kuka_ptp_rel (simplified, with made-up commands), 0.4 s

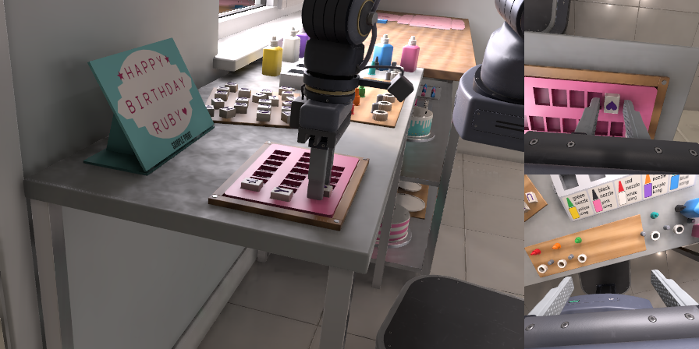R joints -27 13 4 105 -19 73 38, 365 -95 269, 0 0 -100, 0 -100 0, 110. L joints 31 35 -43 96 24 40 109, 256 589 25, 0 0 -100, -18 98 0, 33. Torso joints 491. Camera 16 1236 322, 42 -82 -39, -88 -48 6

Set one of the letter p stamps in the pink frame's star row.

L: PTP_REL {A1 -1.17, A2 -1.11, A3 -1.01, A4 0.20, A5 -0.77, A6 0.96, A7 0.63}
L: GRIP(35.0)
